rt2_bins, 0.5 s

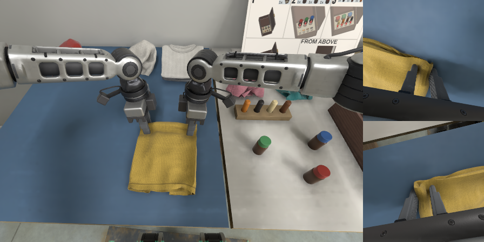R 410 -27 78, -17 11 -98, -98 1 17, 24. L 416 107 78, -18 -10 -98, 98 -1 -18, 24. Base. Head 0 55. Camera 112 0 542, 57 0 -82, 0 -100 0

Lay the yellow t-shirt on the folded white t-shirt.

0 123 129 128 127 128 128 227 122 128 128 128 128 128 226 128 128 128 128 128
